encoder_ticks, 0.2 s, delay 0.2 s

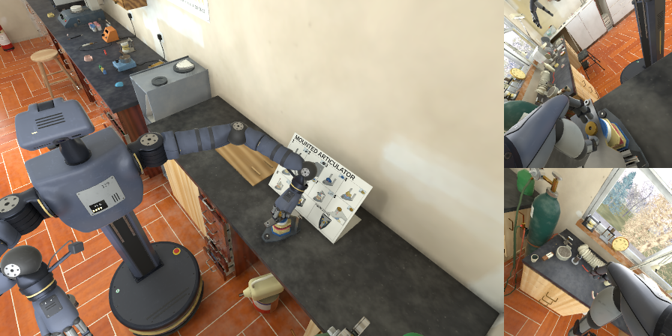R joints 91 53 -64 126 -109 99 -113, 473 -188 1169, 0 0 -100, 100 0 0, 96, tips 15 -12 123, 21 106 124, 4 106 125, -13 107 122, -28 104 102. L joints 88 72 -98 57 131 -90 -106, 471 529 983, -1 1 -100, -4 100 1, 32, tips 14 -23 124, 24 -70 125, 6 -71 125, -10 -41 63, -21 -40 56. Torso joints 736. Base. Camera 925 10 1973, -53 43 -73, 64 77 -1
3085,2655,1316,3485,807,3169,760,96,15,-12,123,21,106,124,4,106,125,-13,107,122,-28,104,102,3045,2862,927,2693,3534,1019,842,32,14,-23,124,24,-70,125,6,-71,125,-10,-41,63,-21,-40,56,736,0,0,2048

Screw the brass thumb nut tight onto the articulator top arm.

3085,2655,1315,3485,806,3169,760,96,15,-12,123,21,106,124,4,106,125,-13,107,122,-28,104,102,3025,3054,958,2988,3436,1405,1391,34,15,-22,125,24,-71,125,6,-70,125,-10,-40,66,-22,-39,58,736,0,0,2048
